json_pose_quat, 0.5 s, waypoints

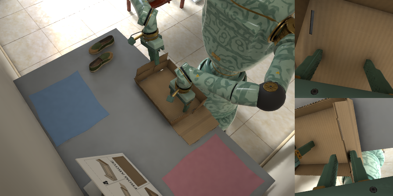R 485 -100 117, 0 28 -96, -3 -96 -28, 25. L 492 94 15, 0 0 -100, -2 -100 0, 80. Base. Camera 941 429 926, -33 -41 -85, -80 60 2
{"right": {"position": [0.485, -0.100, 0.117], "rotation": [0.140, -0.990, 0.014, 0.004], "gripper": 0.025}, "left": {"position": [0.492, 0.094, 0.015], "rotation": [0.000, -1.000, 0.009, -0.002], "gripper": 0.080}, "base": [0.000, 0.000, 0.000]}

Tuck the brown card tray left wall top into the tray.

{"right": {"position": [0.488, -0.095, 0.115], "rotation": [0.135, -0.991, 0.014, -0.001], "gripper": 0.024}, "left": {"position": [0.492, 0.094, 0.005], "rotation": [0.000, -1.000, 0.010, -0.001]}}
